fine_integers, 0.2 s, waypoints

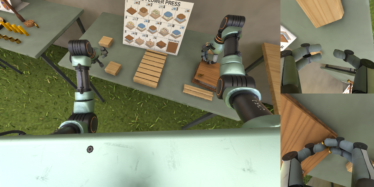R 615 -438 60, 0 -1 -100, 98 21 0, 4, tips 0 -14 129, 12 3 127, -12 13 131. L 633 233 86, 58 -1 -82, -47 82 -34, 24, tips 0 22 129, 12 -20 131, -12 -20 130. Base. Camera 115 -1 613, 45 -2 -89, -3 -100 0
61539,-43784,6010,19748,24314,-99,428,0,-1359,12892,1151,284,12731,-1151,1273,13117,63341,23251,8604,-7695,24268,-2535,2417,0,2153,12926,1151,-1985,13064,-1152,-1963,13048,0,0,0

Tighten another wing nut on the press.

61539,-43784,5210,22343,21986,-43,0,0,120,11958,1151,76,12733,-1151,-623,12016,63489,23148,8618,-7688,24271,-2509,2463,0,2146,12928,1152,-1995,13056,-1151,-1989,13060,17,-5,3
